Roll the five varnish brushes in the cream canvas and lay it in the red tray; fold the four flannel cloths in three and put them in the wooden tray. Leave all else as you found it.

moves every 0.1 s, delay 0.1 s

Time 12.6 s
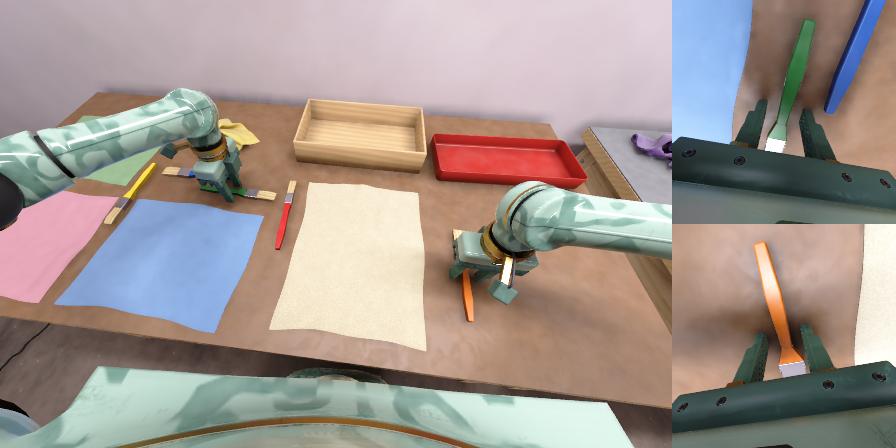C558 R566625292500600500402500518040e629551260 L438624348500600500516500599040e393559291

hold
R500500499500500500496 L500500500500500500496
R500500499500500500496
R500500499500500500496 L500499499500500500496
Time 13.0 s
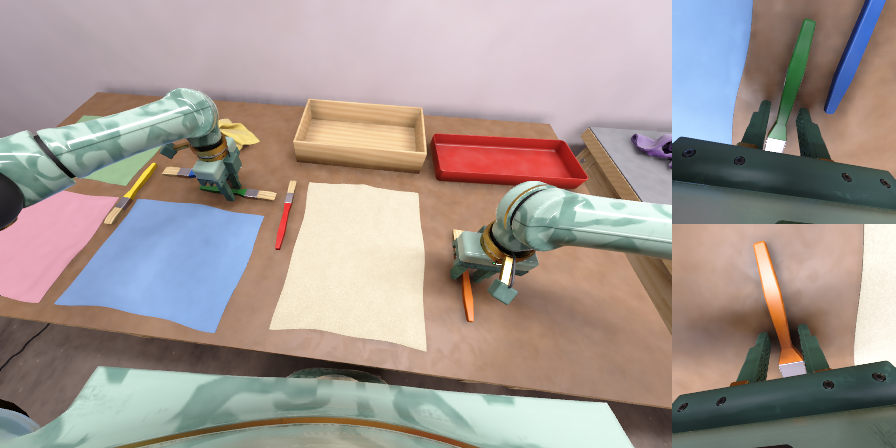C558 R566625292499600500402500518032e629551260 L438624348500600500516500599032e393559291

R500500500500500500496
R500500500500500500496 L500499500500500500496
R500500500500500500496
R500500499500500500496 L500500500500500500496
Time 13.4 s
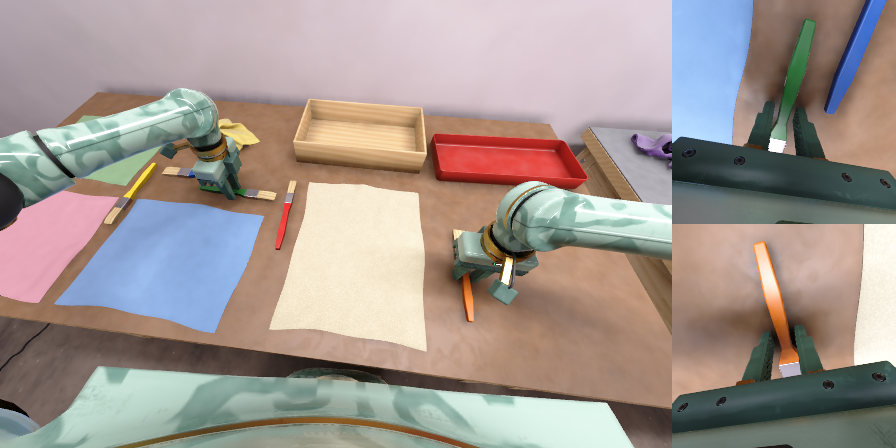C558 R566625292499600500402499518024e629551260 L438624348500600500516500599024e393559291

R500500499500500500496
R500500499500500500496 L500499499500500500496
R500500500500500500496
R500500500500500499496 L500499500500500500496
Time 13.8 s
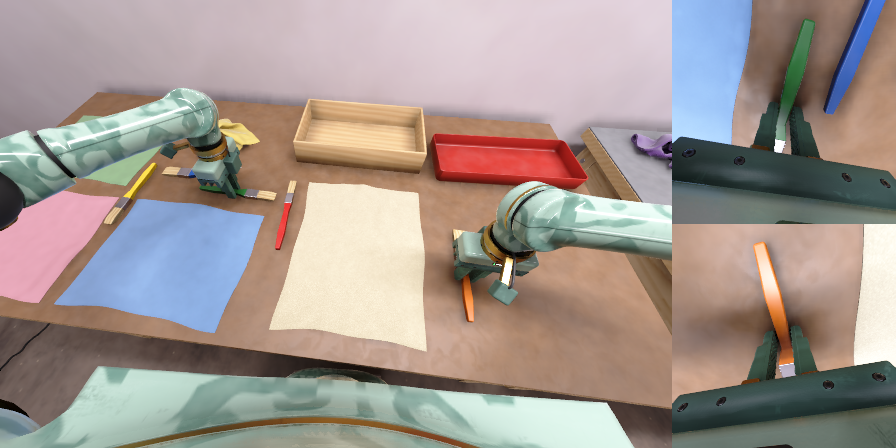C558 R566625292499600500402499518016e629551260 L438624348500600500516500599016e393559291

R501500500500500499496 L500500500
R501500500500500500496 L500500500500500500496
R501500499500500500496
hold
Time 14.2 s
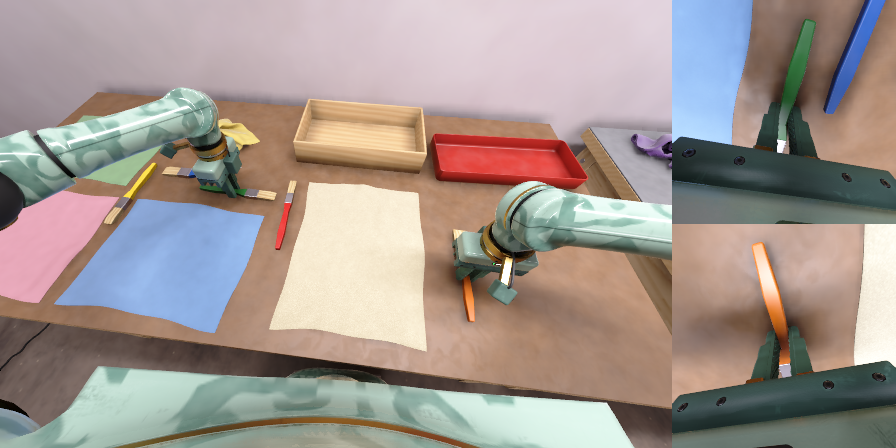C558 R566625292500600500402500518012e629551260 L438624348500600500516500599012e393559291

R499500500500500500500
hold
hold
R498491501
R495482503
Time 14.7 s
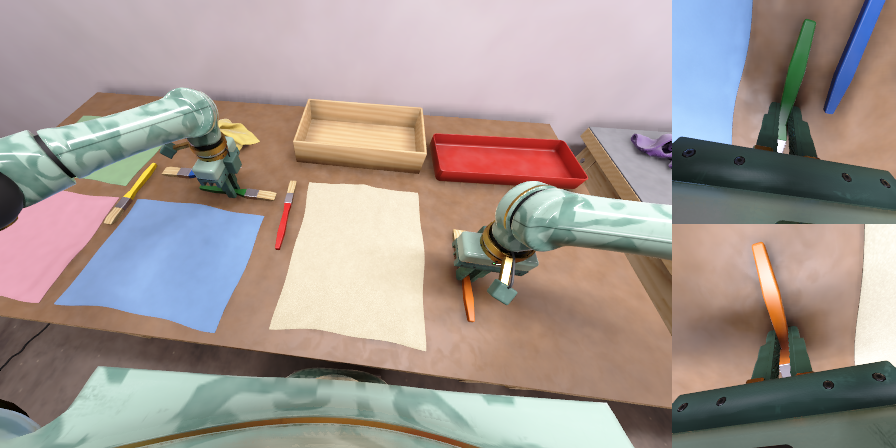C558 R566624292500600499402500518012e629551261 L438624348500600500516500599012e393559291

R489477507500496500500
R484479510500492500500
R482484512500487500500
R483488513500484500500
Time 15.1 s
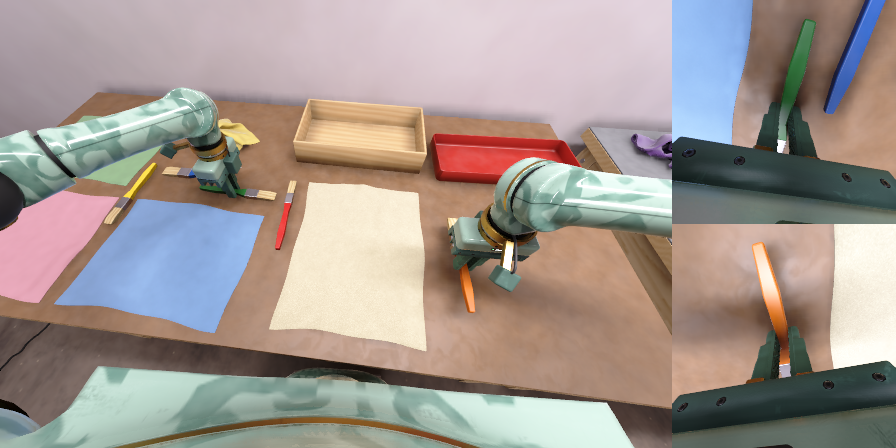C558 R560615296500600500400500507012e626548267 L438624348500600500516500599012e393559291

R483491512500482500500
R483492511500482500500
R483494511500482500500
R483495511500482500500
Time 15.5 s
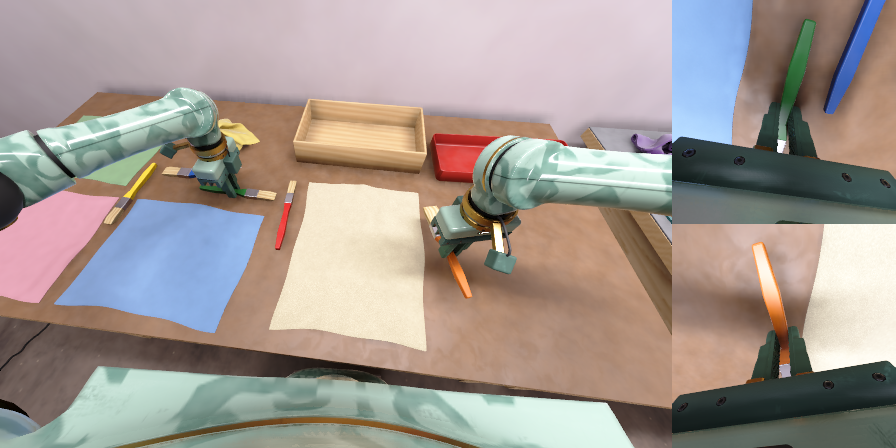C558 R553612301500600499402500481012e620547274 L438624348500600500516500599012e393559291

R483496512500481500500
R483496511500482500500
R483497511500482501500
R483498511501482501500
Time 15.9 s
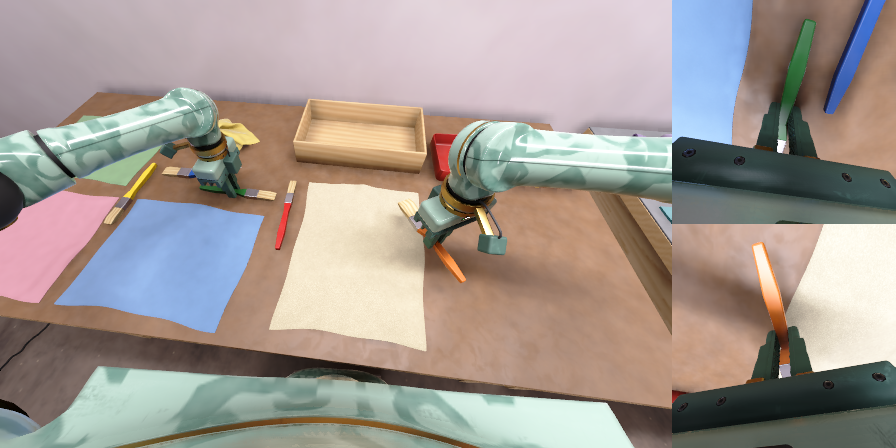C558 R547611305500600499409500459012e615547279 L438624348500600500516500599012e393559291

R483499511501482500500
R483499511500482500500
R483500511500482500500
R483501511500482500500
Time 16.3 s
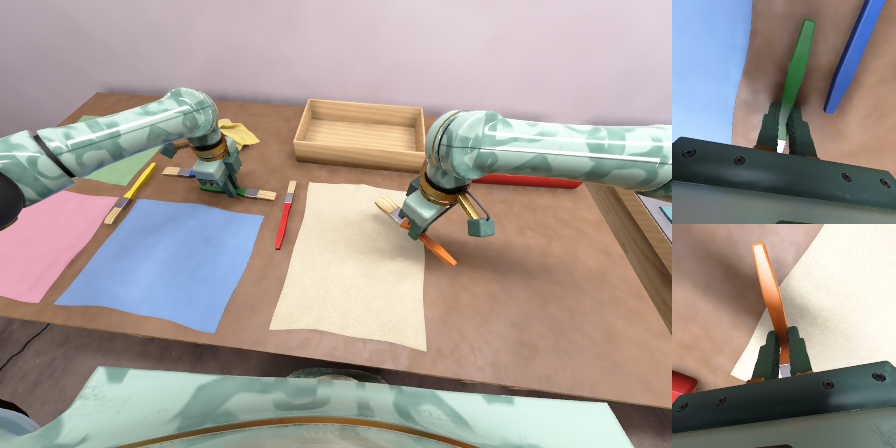C558 R540610310500600499423499436012e609548285 L438624348500600500516500599012e393559291

R484501512501482500500
R484501512501482500500
R483503511500481500500
R483504511500481500500
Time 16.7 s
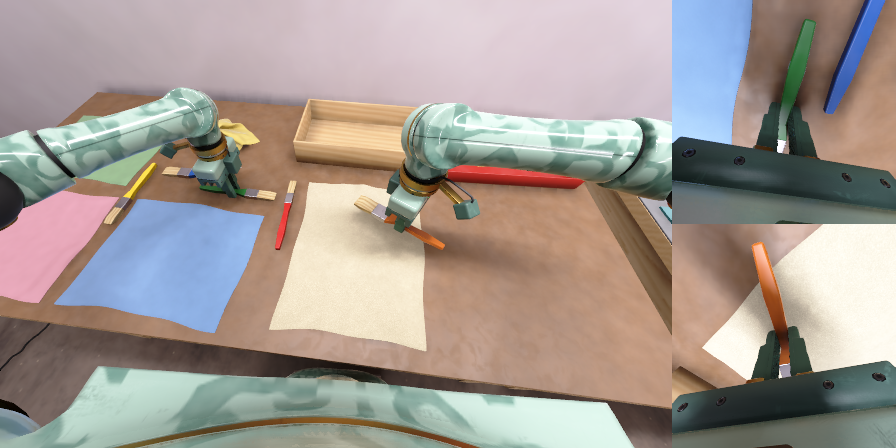C558 R533611315500600500442500418012e602550289 L438624348500600500516500599012e393559291

R483505511500482500500
R483505511501482500500
R483507511501482500500
R483509511500483500500
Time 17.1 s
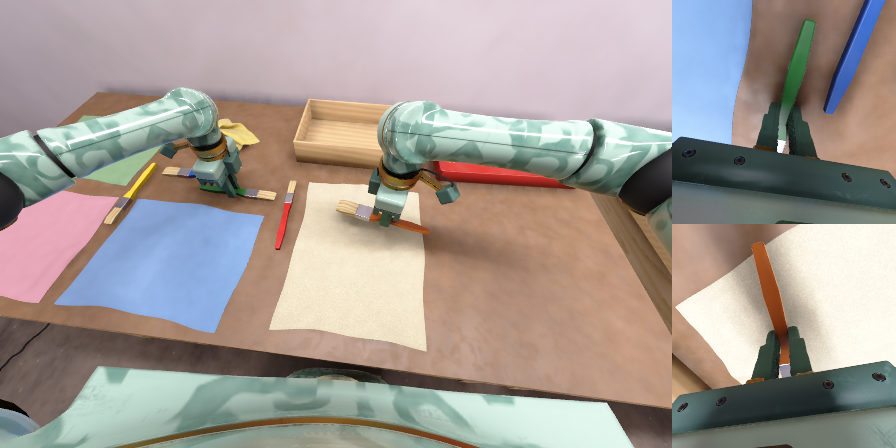C558 R526613319501600500467500406012e594554293 L438624348500600500516500599012e393559291

R483514511500486500500
R484517511501489501500
R488520508501494501500
R492519505
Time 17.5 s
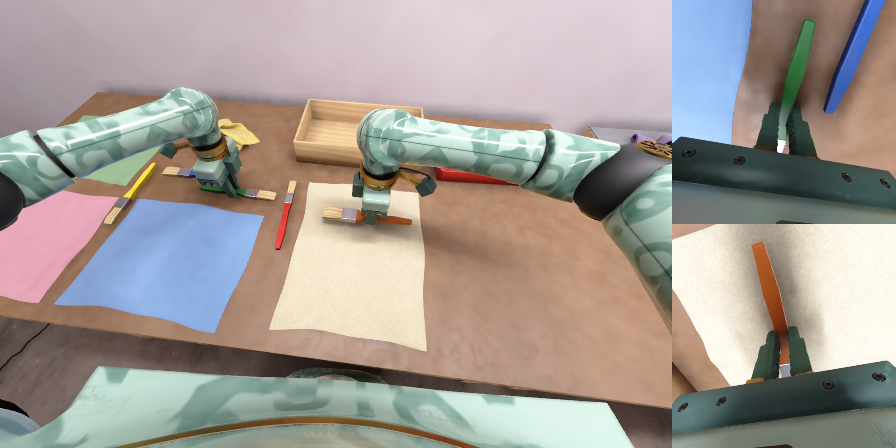C558 R518621324500600500486500401012e585560295 L438624348500600500516500599012e393559291

R496513502
R499504500500500500500
hold
hold
R500501500500500500514
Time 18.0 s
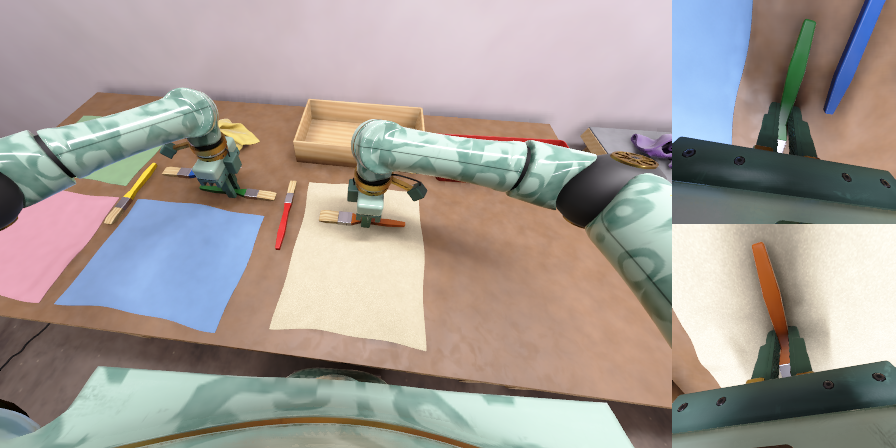C558 R517624325500600500486500401012e583563295 L438624348500600500516500599012e393559291

hold
hold
hold
R501499499
R502491499
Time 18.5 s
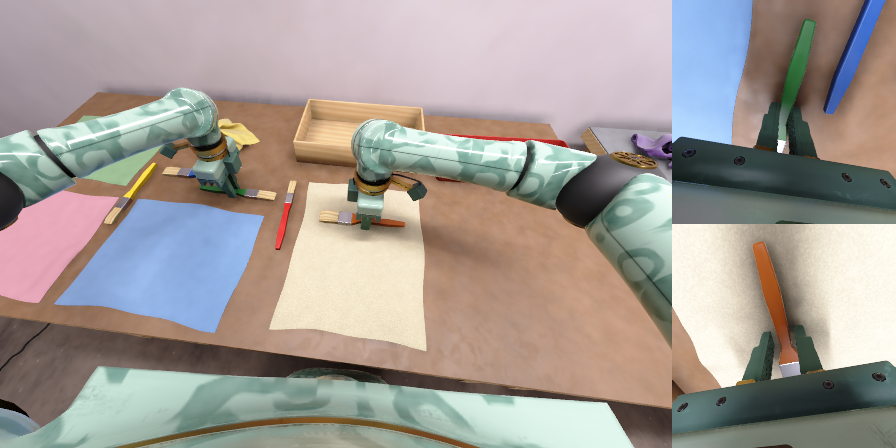C558 R517624325500600500486500401026e583563295 L438624348500600500516500599012e393559291

R504480500
R510471502
R518467503
R529468504500502500500e524482494
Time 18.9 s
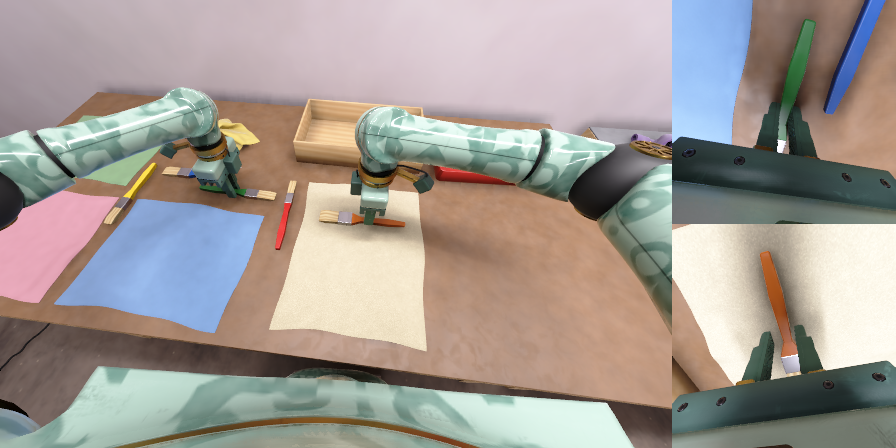C558 R520615326500600500486500401026e588556295 L438624348500600500516500599012e393559291

R537472505500505500500
R539480505499511500500
R537486505499516499503
R534491504500519499500
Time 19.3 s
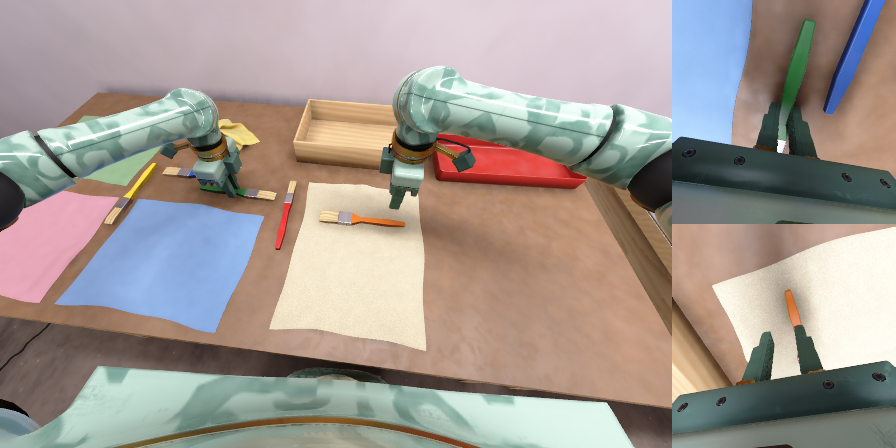C558 R535605328500600500475500403027e599550291 L438624348500600500516500599012e393559291

R532493504500519499503
R530495504500519500500
R528496504500519500500
R526498503500519500500
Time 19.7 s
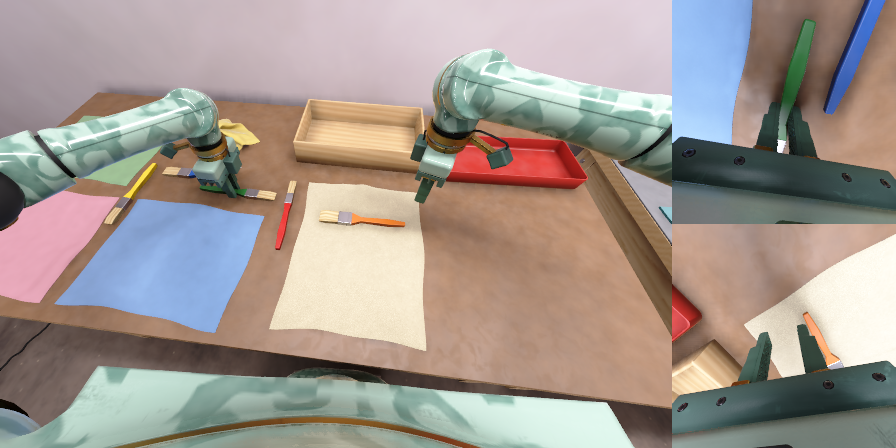C558 R548603330500600500450500414032e607547286 L438624348500600500516500599012e393559291

R525499503500519500504
R524499503500519500500
R523499503500519499500
R522499502500519499500
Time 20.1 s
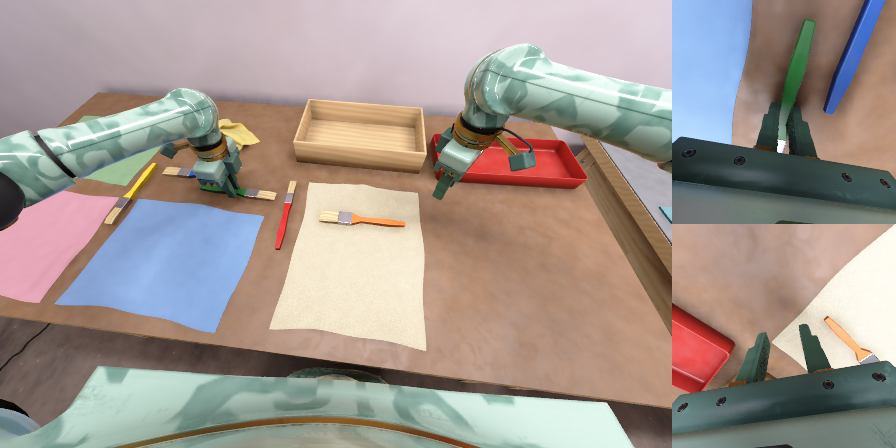C558 R557602331500600500430500428036e612546283 L438624348500600500516500599012e393559291

R520500502500519500505
R519501502500519500500
R517501502500519500504
R513500502500519500500
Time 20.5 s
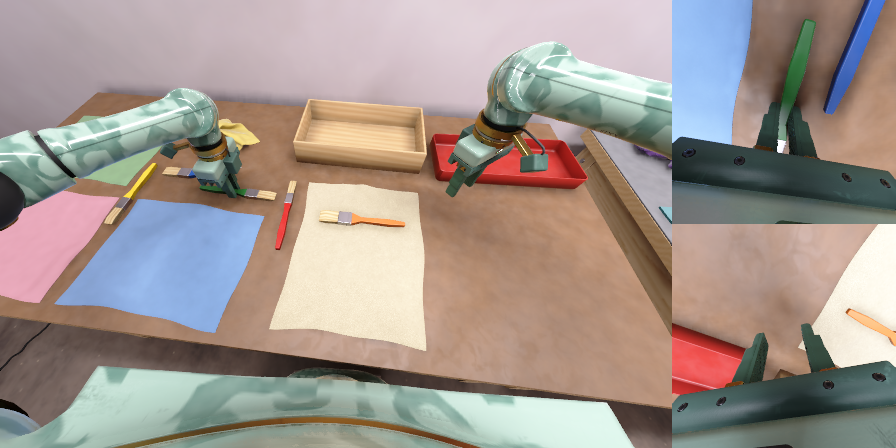C558 R566603332500600500413500450041e615544279 L438624348500600500516500599012e393559291

R509500501500517500500
R505500500500511500500
hold
hold
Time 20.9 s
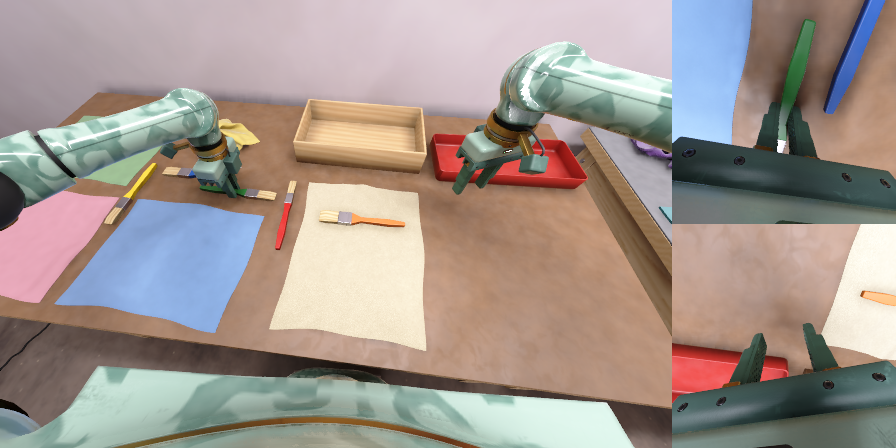C558 R570603333499600499404499472045e617544278 L438624348500600500516500599012e393559291

hold
L503491498
L508482497
L517476494
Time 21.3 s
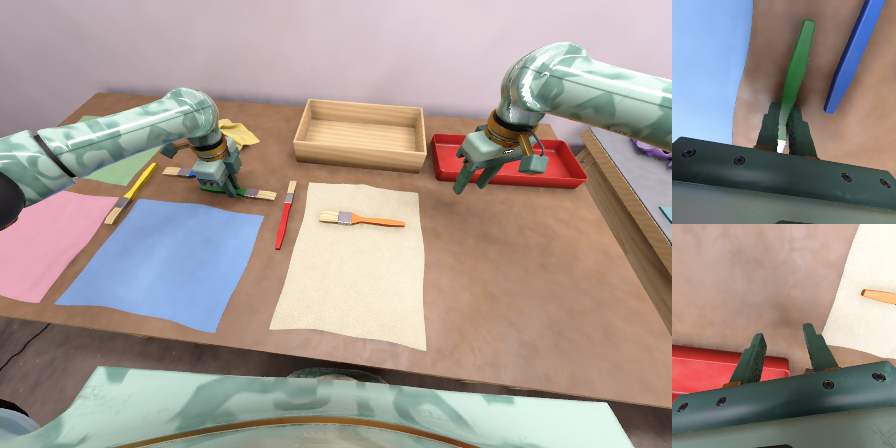C558 R570603333500600499404499472045e617543278 L439622347500600500516500599012e393557291

L526477491
L535479487
L542482485
L546486483500499500500
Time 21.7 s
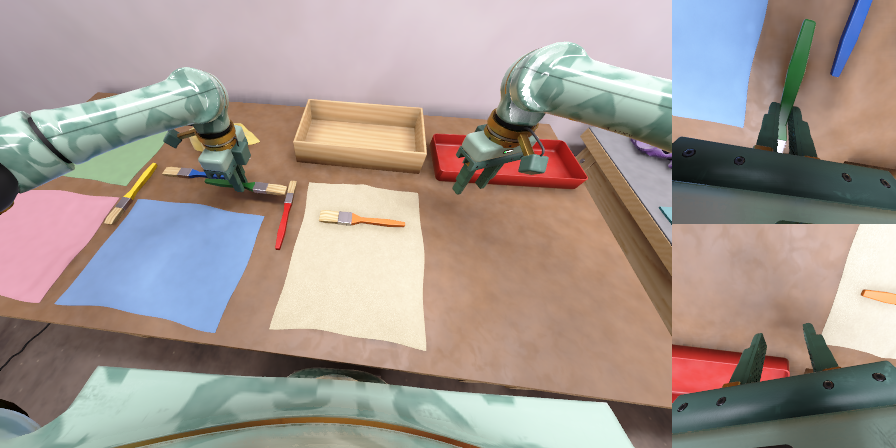C558 R570603333500600499404499472045e617544278 L450613343500600500516500599012e397553295

L548490483
L549492482
L549494482500500499500
L548496482
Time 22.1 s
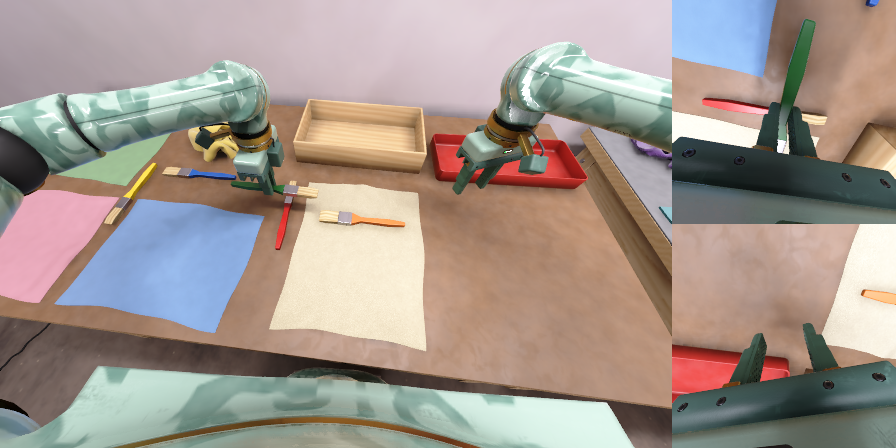C558 R570603333500600499404499472045e617544278 L470609335499600500515500599012e408551301

L548499481
L548501482
L549502482
L548505482
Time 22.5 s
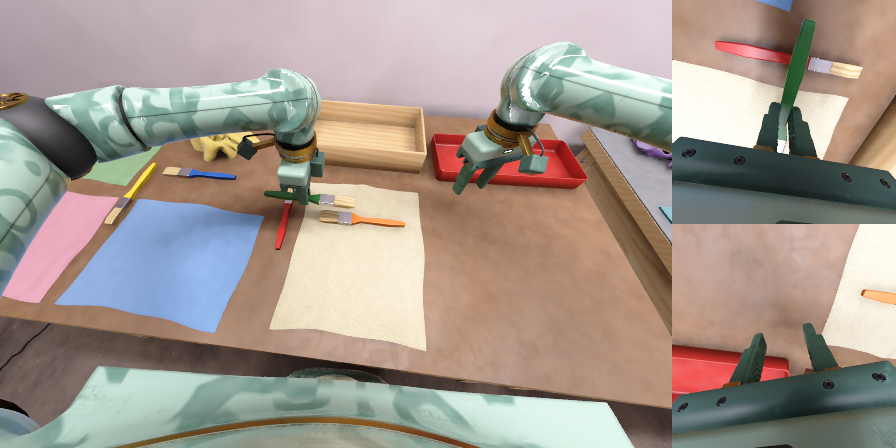C558 R570603333500600499404499472045e617543278 L490609328500600500515500599012e423551307

L547507482
L542511484500499499500
L535513486
L524516490
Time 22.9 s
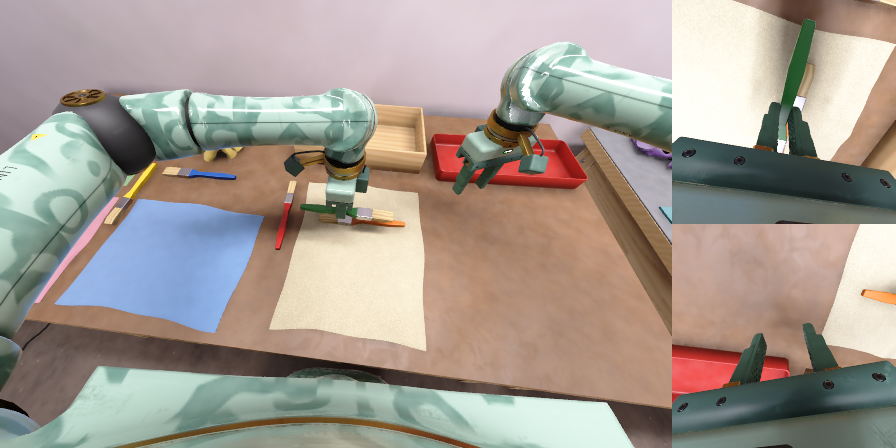C558 R570603333500600499404499472045e617543278 L506612322499600500514500599012e435552308

L515516493
L507511497
hold
L500500499
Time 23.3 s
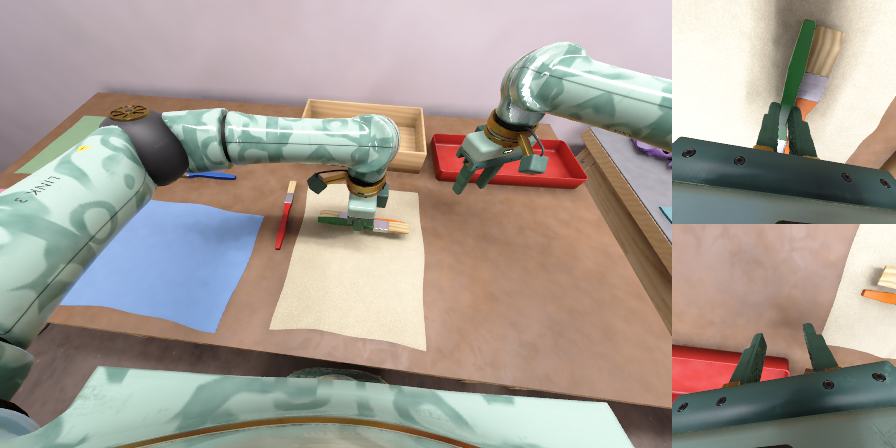C558 R570603333500600499404499472045e617543278 L514618319500600500514500599012e442556308

hold
hold
hold
L500505499
L500510498
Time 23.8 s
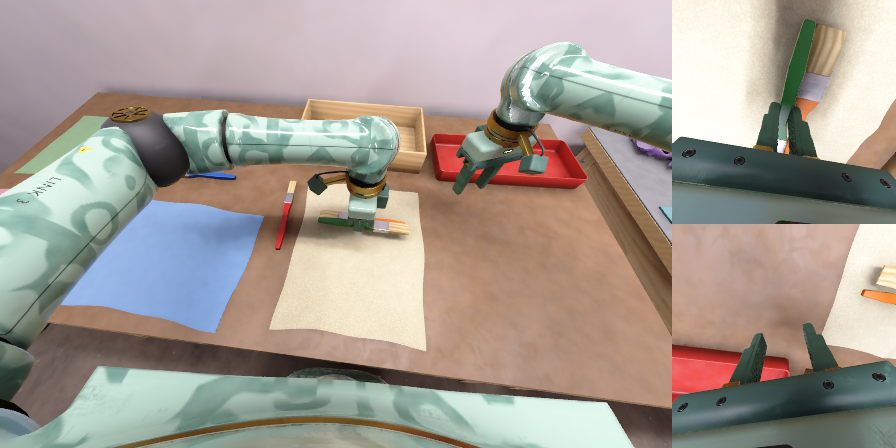C558 R570603333500600499404499472045e617543278 L514619319500600500514500599012e442557307

L501513497
L501512497500500500510
L500509497500500500507
hold
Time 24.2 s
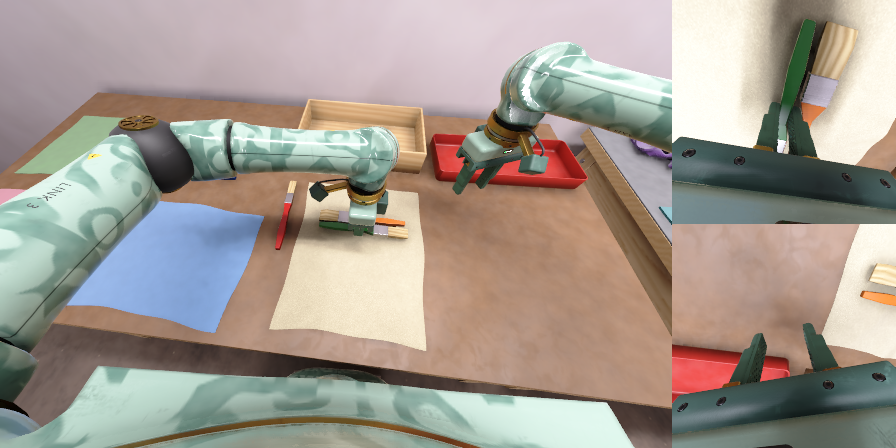C558 R570603333500600499404499472045e617544278 L514624318500600500514500599022e443560307

hold
L500499500500500500496
hold
hold
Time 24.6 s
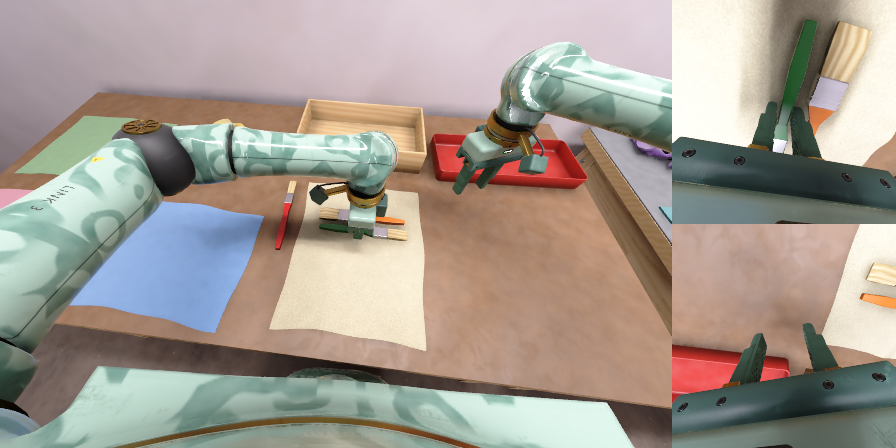C558 R570603333500600499404499472045e617544278 L514624318500600500514500599018e443560307

hold
L498490500
L495481502
L487475506
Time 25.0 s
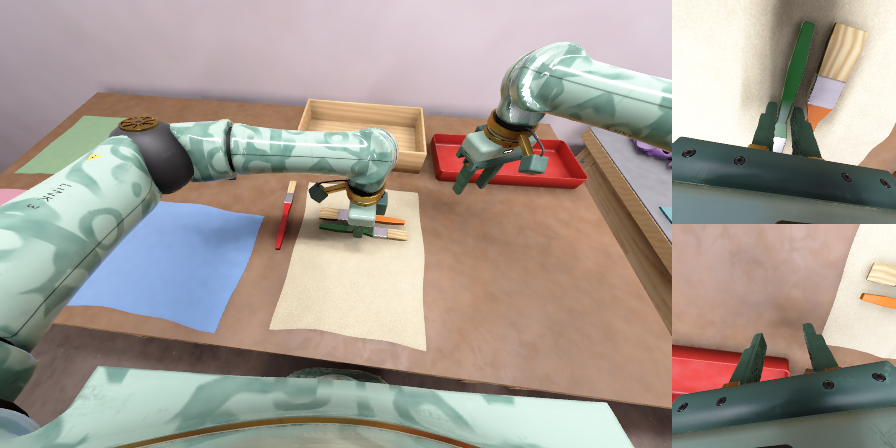C558 R570603333499600499404499472045e617544278 L514622318500600500514500599018e442559307

L479475509
L469477513
L462480516500500500503
L457484518
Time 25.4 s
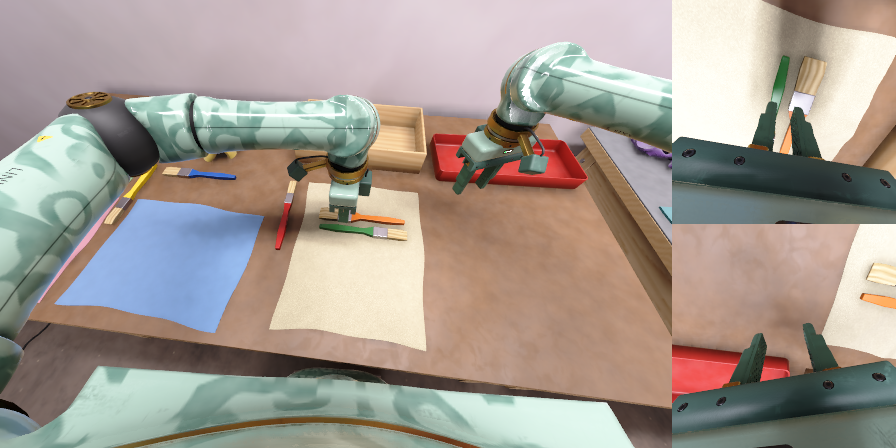C558 R570603333499600499404499472045e617544278 L502611323500600500514500599021e430551308

L456487519500500501503
L455490519
L454492520
L454495520
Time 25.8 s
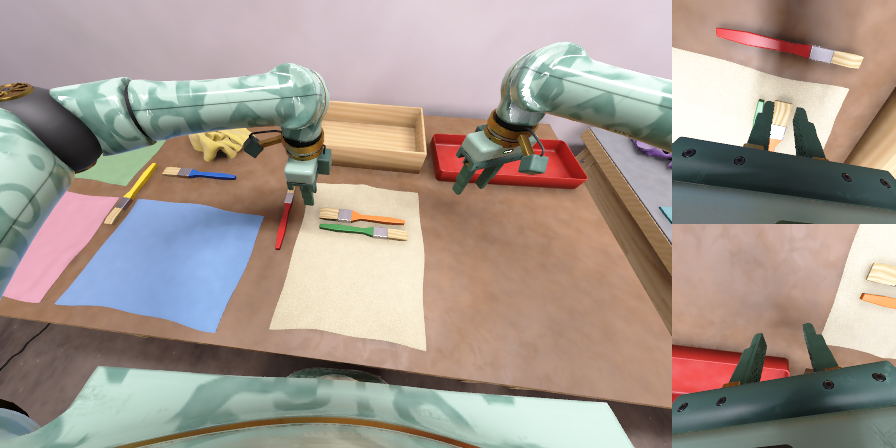C558 R570603333499600499404499472045e617544278 L483607332500600500514500599024e415548305

L454497520500499500505
L454498520
L453499520
L453501519500500501500
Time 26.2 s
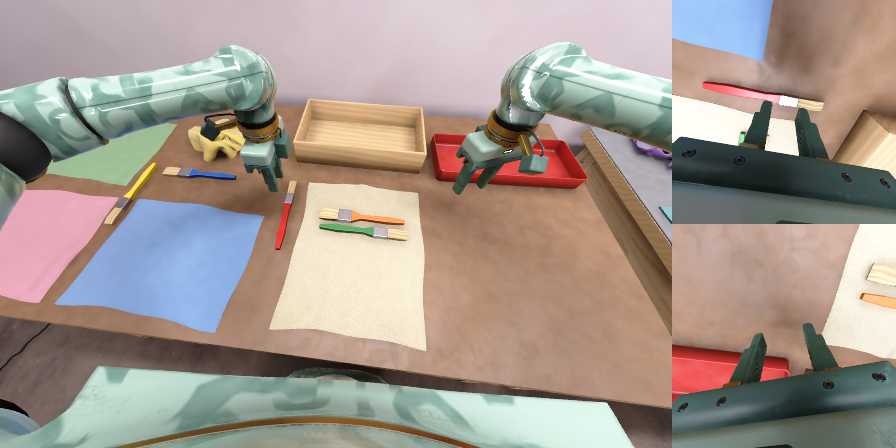C558 R570603333499600499404499472045e617544278 L464606341501600500513500599029e403549300

L454502519500500501505
L455502519
L454503519500500501503
L454505519
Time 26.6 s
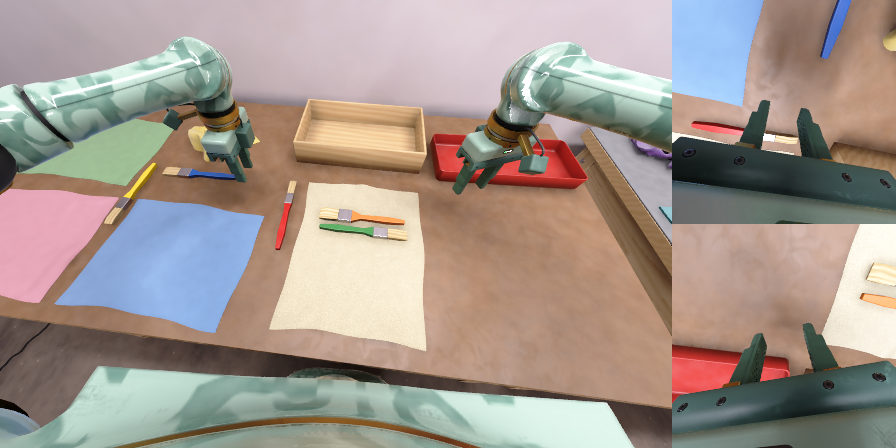C558 R570603333499600499404499472045e617544278 L448606348500600500513500599037e397550296

L454506518500499500503
L456507518500499500500
L457509518
L461511516
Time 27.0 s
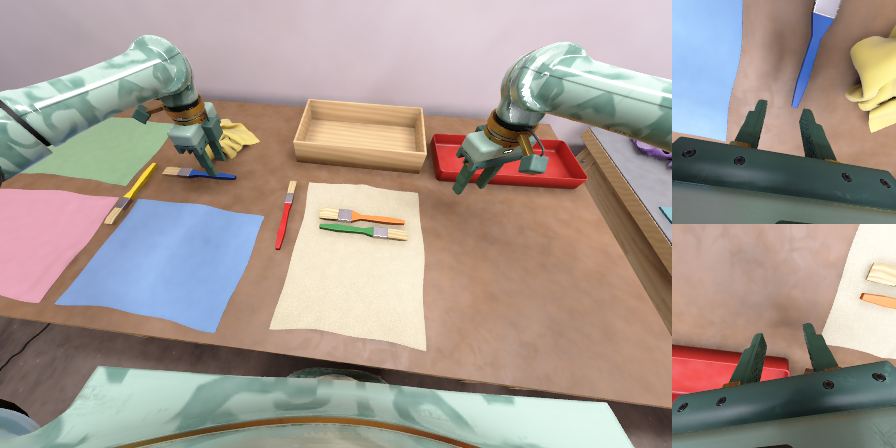C558 R570603333500600499404499472045e617544278 L429609356500600500512500599040e393551293

L467512514
L476514510
L484513507
L492509503
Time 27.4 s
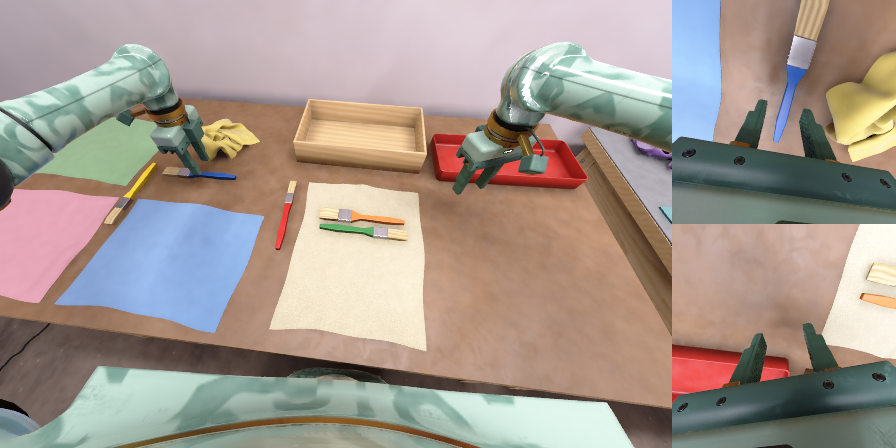C558 R570603333500600499404499472045e617544278 L416615362500600500512500599040e394555293

hold
L500499500500500500500
hold
hold
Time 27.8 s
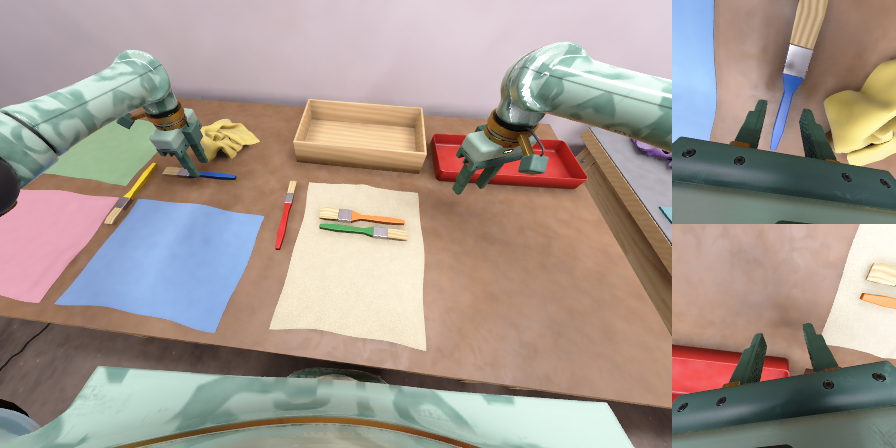C558 R570603333500600499404499472045e617543278 L415616363500600500512500599040e394555293

hold
hold
hold
L501499499
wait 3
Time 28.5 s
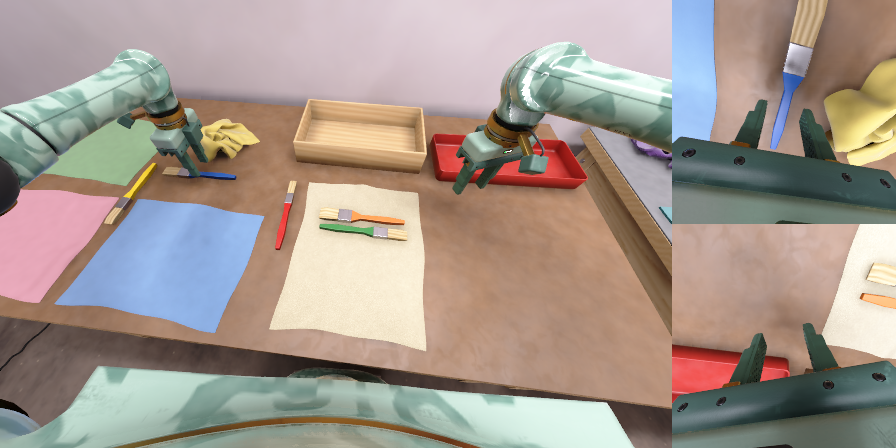C558 R570603333500600499404499472045e617544278 L415616363500600500512500599040e394555293

L499504500
L498510500
L497513501
L497512501500501500500
L498512500
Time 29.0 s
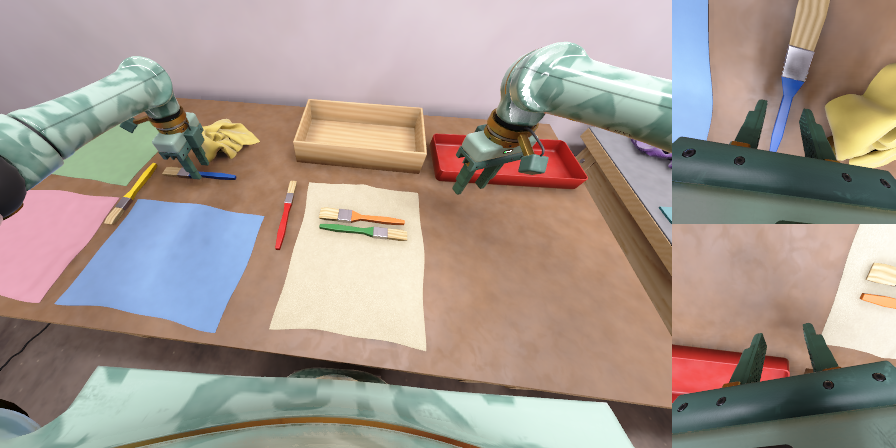C558 R570603333500600499404499472045e617544278 L414620363500600500512500599040e396557293

L498511500
L499507500
hold
hold
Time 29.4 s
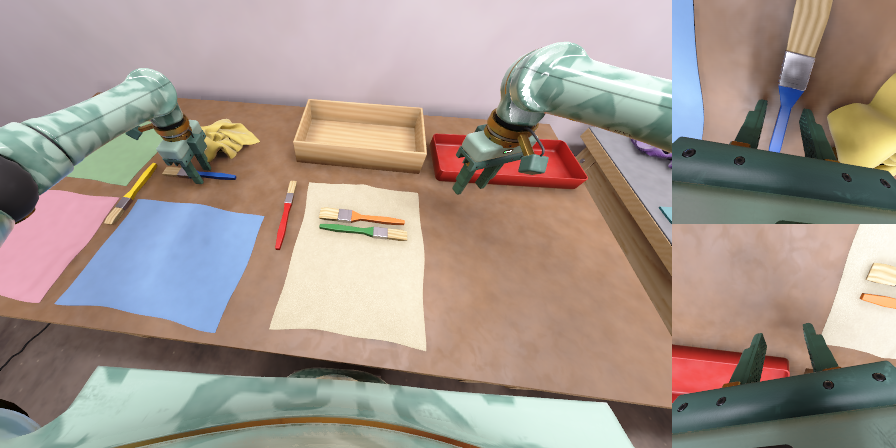C558 R570603333500600499404499472045e617544278 L414624363500600500513500599040e396559293

L499500499500500500496
hold
L500500500500500500496
hold
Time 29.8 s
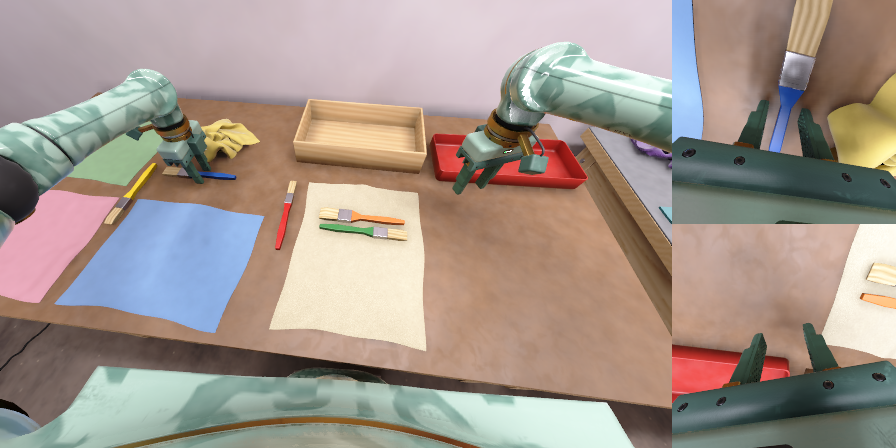C558 R570603333500600499404499472045e617544278 L414624363500600500513500599032e396559293

L500499500500500500496
hold
L500500499500500501496
hold
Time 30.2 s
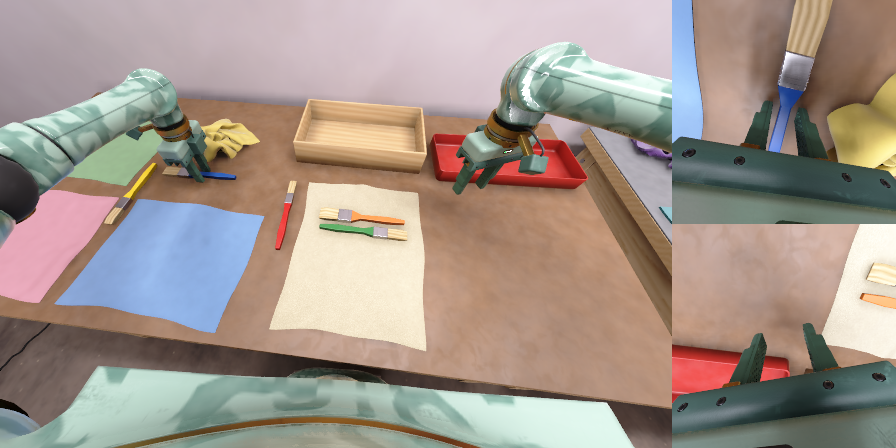C558 R570603333500600499404499472045e617544278 L414624363500600500513500599028e396559293

L500500499500500500496
hold
L500499500500500500496
hold
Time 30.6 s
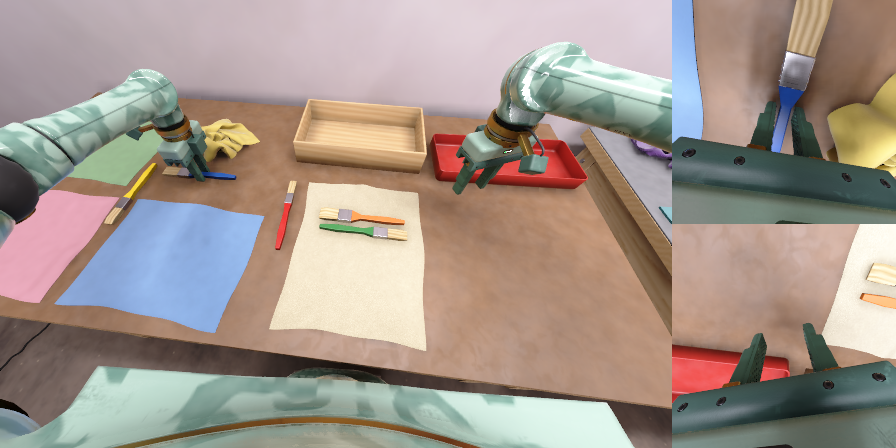C558 R570603333500600499404499472045e617544278 L414624363500600500513500599020e396559293

L500499500500500500496
L500500499
L500500499500500500496
hold
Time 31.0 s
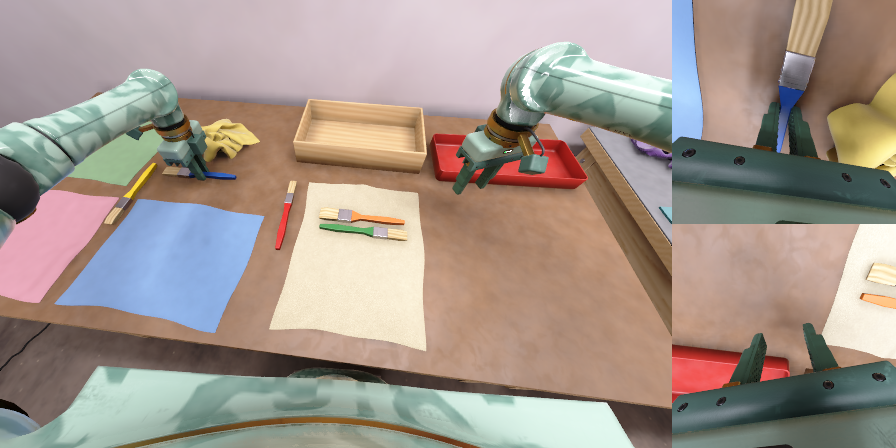C558 R570603333500600499404499472045e617544278 L414624363500600500513500599012e396559293

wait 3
L503491499
L507482497
L516476495
L525477492
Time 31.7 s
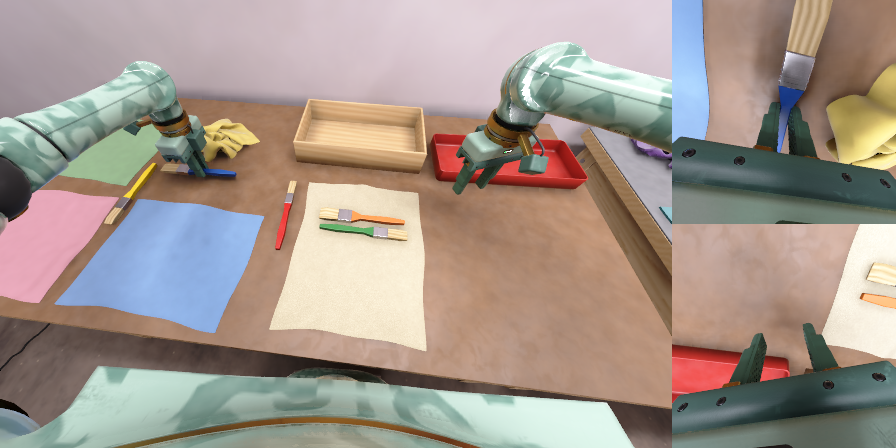C558 R570603333500600499404499472045e617544278 L417618362500600500513500599012e395557293

L535479489
L542482486
L546485484500500499500
L547488483
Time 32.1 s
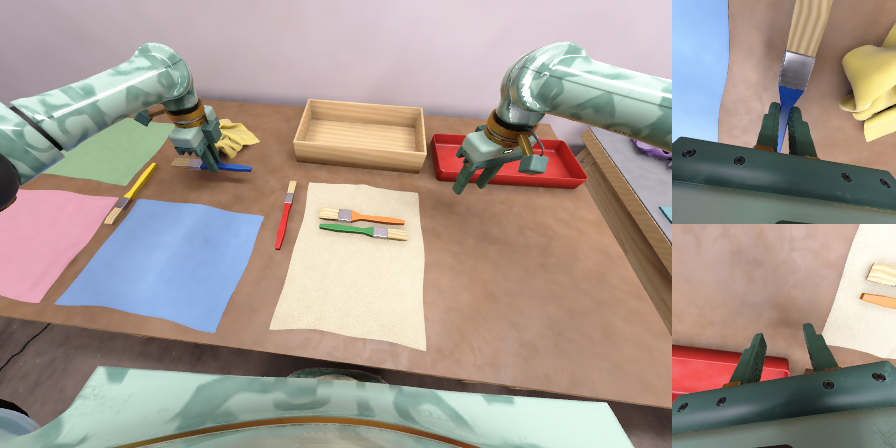C558 R570603333500600499404499472045e617544278 L433611357500600500513500599012e395554294

L548490484
L549492484500501500500
L549494484
L548495483
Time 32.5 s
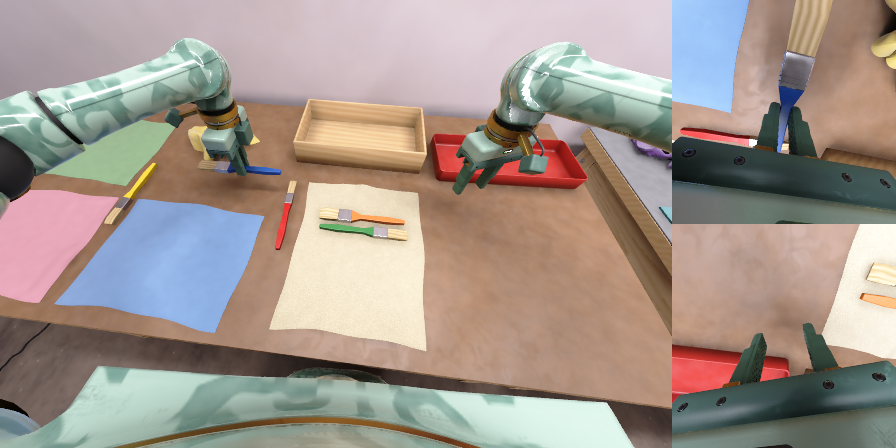C558 R570603333500600499404499472045e617544278 L453608350500600500514500599012e401552298

L548497483
L549497483
L549498483
L548500483500500499500
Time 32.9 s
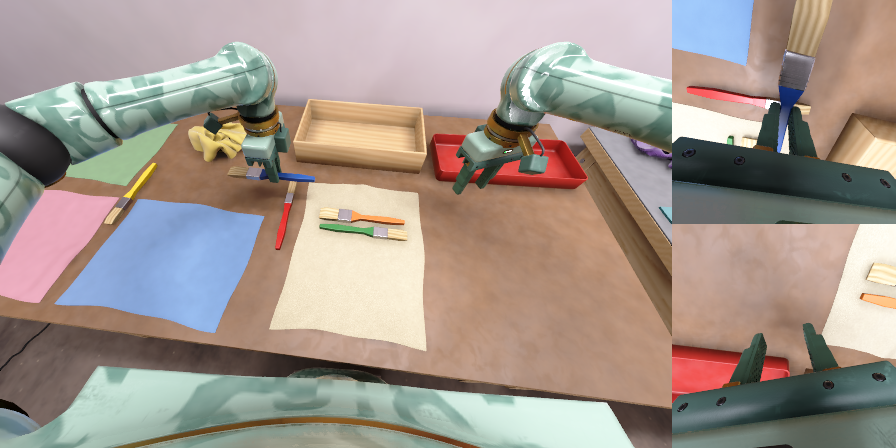C558 R570603333500600499404499472045e617543278 L473607342499600500514500599012e412551303

L548501483
L548502483
L548503483
L548505483
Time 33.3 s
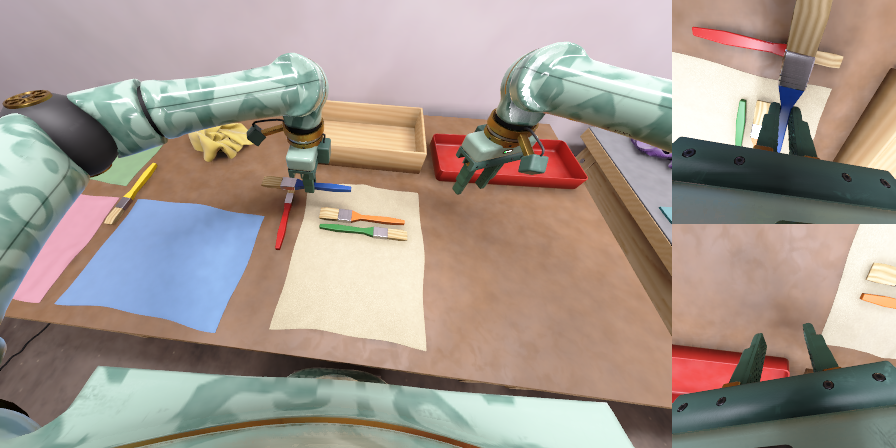C558 R570603333500600499404499472045e617543278 L493608335500600500514500599012e426551307

L547507483
L546508484
L541511485
L534513487
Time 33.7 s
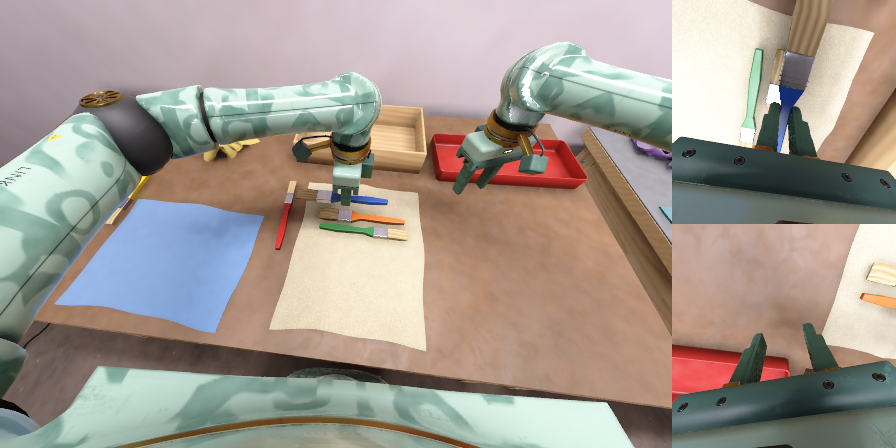C558 R570603333500600499404499472045e617543278 L511612329499600500514500599012e442553308

L524516491
L516515494
L508510496
hold
